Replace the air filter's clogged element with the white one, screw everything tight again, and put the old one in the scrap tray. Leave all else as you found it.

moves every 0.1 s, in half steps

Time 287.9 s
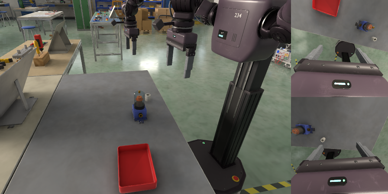C530 R480569500500600499465501594110e532488553 L527554395500600500465500594110e601474379

R504498501 L504498501
B501500495
B503500482
L502500501 B505500465
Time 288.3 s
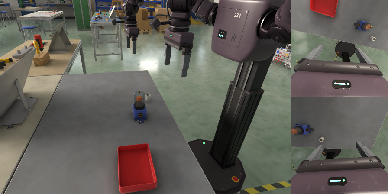C530 R480568505500600500469500595110e533488555 L524554398500600500469500595110e598474380

L499500502 B507500450
R499502504 B509499440
B510499435
B510499436
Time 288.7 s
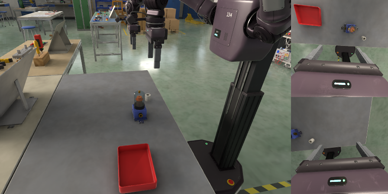C530 R481569528500600500484500599110e543489570 L507555416500600500484500599110e577474387

B508500442
B506500454
B504500469
B502500486
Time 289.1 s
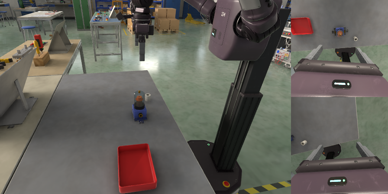C530 R487569550500600499499501600110e553488581 L496554435500600500499500600110e561474395

hold
hold
hold
hold
